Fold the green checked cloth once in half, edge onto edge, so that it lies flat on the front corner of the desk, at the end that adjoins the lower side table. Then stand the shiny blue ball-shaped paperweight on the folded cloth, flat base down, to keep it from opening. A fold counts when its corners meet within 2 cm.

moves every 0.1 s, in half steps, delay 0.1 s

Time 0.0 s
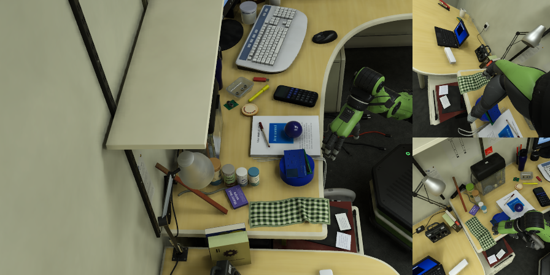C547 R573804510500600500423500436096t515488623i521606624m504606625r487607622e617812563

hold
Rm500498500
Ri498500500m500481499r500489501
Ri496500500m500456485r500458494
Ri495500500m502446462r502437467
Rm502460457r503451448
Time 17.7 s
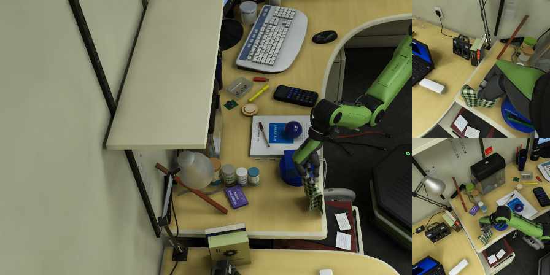C547 R546820491525587458403522489000t514538625i517551626m506544567r490542560e603815556

R500500500500500500500
R500502500
R492514498
R482530497501502502500
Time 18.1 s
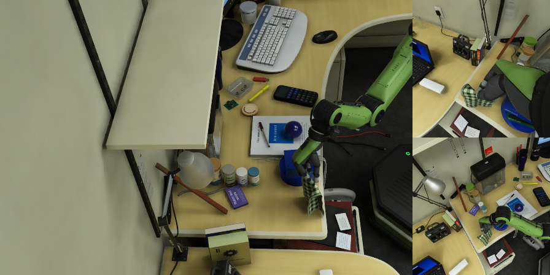C547 R546820491525587458403522489000t514538625i517551626m506544568r490542560e603815556

R473542498499502503500
R467548497499502506500
R463550497499502506500
R458550498500502504500
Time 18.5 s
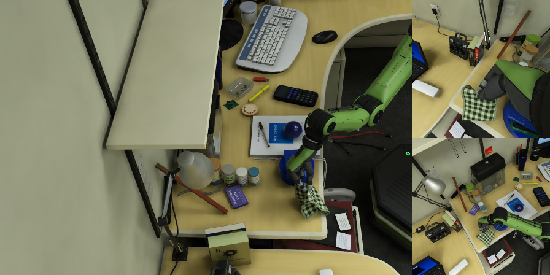C547 R540829490522588457402520490000t514538625i517551626m506544568r490542560e602816558

R455548500500502504500
R454546498499502506500
R454544498499502506500
R452542499499502506500t502510497i502491497
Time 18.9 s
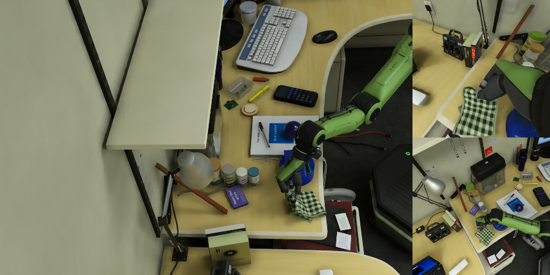C547 R531840489518589457402516492000t514538625i517551625m506544568r490542560e600815560

R450540499500502507500i502490497r500500499
R450538499498502508500t502511497m500500499
R458532500495498515500
R468526501494494520500m500500498r500500499
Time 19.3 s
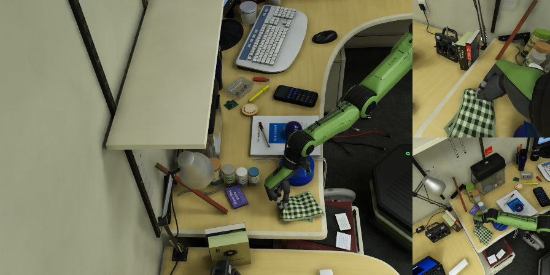C547 R520848489513589457401511493000t514537626i518550625m506544567r490542560e595806560

R475520501494494520500i501491497
R480514503494496518500t501510497i501493497
R489508502497496511500m500500501r500500501
Rm500500502
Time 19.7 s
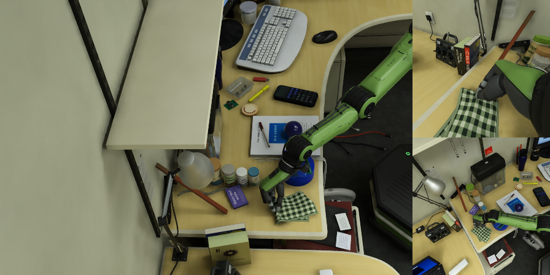C547 R515853489503589454401497488000t514538625i518551626m506544566r490542559e595809561

hold
hold
hold
R494500499498500504500
R489500497496498509500
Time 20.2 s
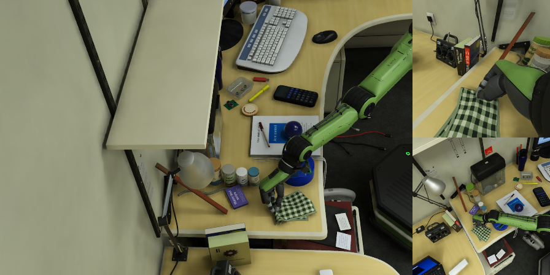C547 R514852488501588453401495488000t514538625i518552625m506544568r490542560e595809561

R485502498497496514500
R483502496496496517500
R483500496494496518500
R486500497496496519500
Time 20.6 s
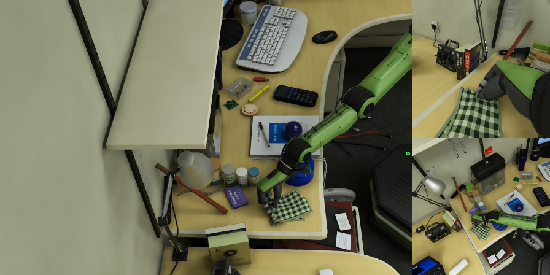C547 R511853488493587450403483485000t514538625i518552625m506544568r490542560e595810562

R487500499496496519500
R487500499496496517500
R493502500497498511500
hold
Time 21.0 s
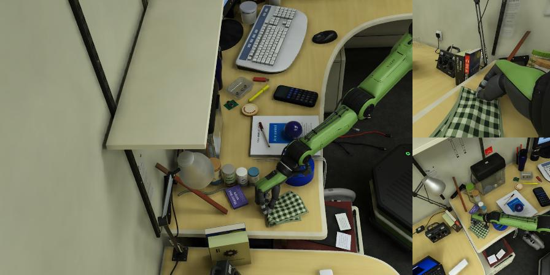C547 R508852487485584448405473483000t514538625i518552625m506544568r490542560e595812563

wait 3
Ri500492498r500500501
Rt501501499i499500500m500500502r500499502
Rt501486500i498516501m500499505r500499504
Rt501477499i498527500m500500506r500499505
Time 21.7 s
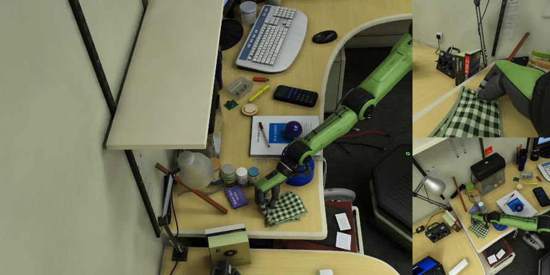C547 R508853487484584448406472483000t514537625i517552626m506544569r490541561e596813563

Rt500478499i499526499m500500502
Rm500500502
Rt500493500
Rt500495500
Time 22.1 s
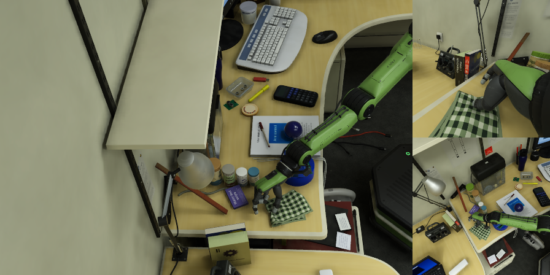C547 R508853487484584448406472483031t515515624i515580625m506543574r490540566e596813563

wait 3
Rt499498500
hold
hold
R500498500
R499486498501502494500t498498500
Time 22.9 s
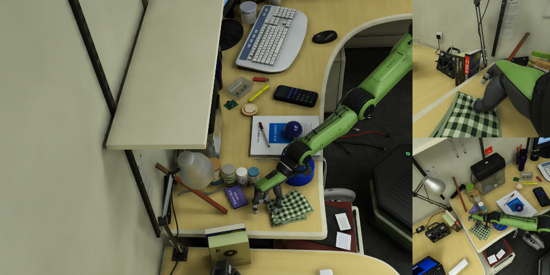C547 R508852487484584448406472483034t516513624i515581625m506543574r490540566e596813563

R501472497500504488500
R513462494499504484500t499500500
R527468490500504481500t501502500
R540480485499504479500
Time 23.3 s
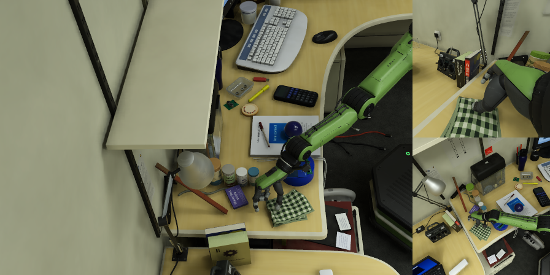C547 R510847486491585448403481486036t514512624i515581625m506543574r490540566e595811562

R548492482499504479500
R548500482499504479500
R542498483498504482500
R535500485499502487500
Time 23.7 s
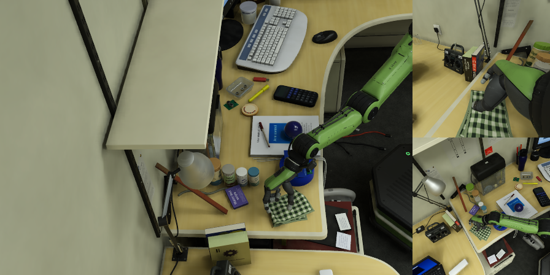C547 R520845483502585447401496489034t515513624i515581625m506543574r490540566e598814561

R526500489500502488500
R515500493
hold
hold
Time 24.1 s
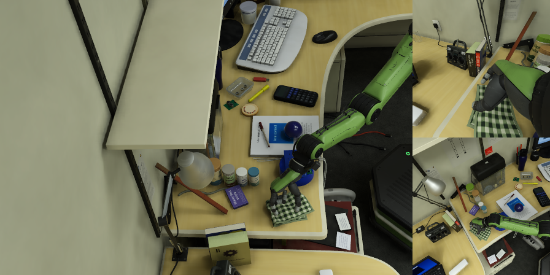C547 R525845481507584447401502490034t515513624i515581625m506543574r490540566e600815559

R502500499
hold
R503500498
R513508499496500500500
R525518499492500503500
R529526498492498503500
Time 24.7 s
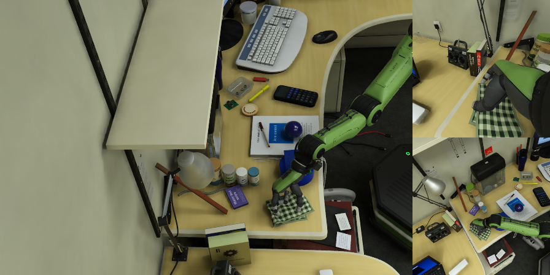C547 R527846481507583445401502490034t515513624i515581625m506543574r490540566e601817559

R525526499493498504500
R516528499495500503500
R507524500497500502500
R502514499
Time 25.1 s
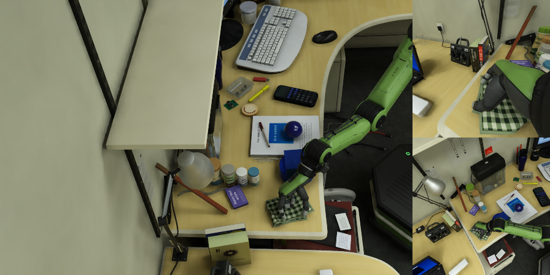C547 R531852481505581442401499489034t515513624i515581625m506543574r490540566e606827561

R502506499498500501500
hold
hold
hold
R497502499
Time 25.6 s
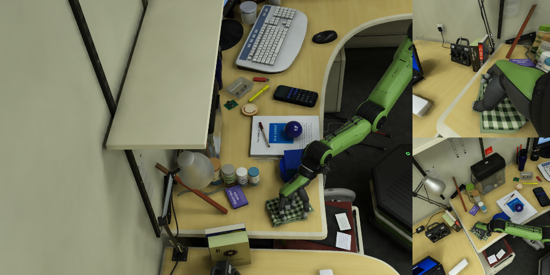C547 R531853480504580441401498489034t515513624i515581625m506543574r490540566e607828562

R496506500502500499500
R497508502
R498508501
R501508502
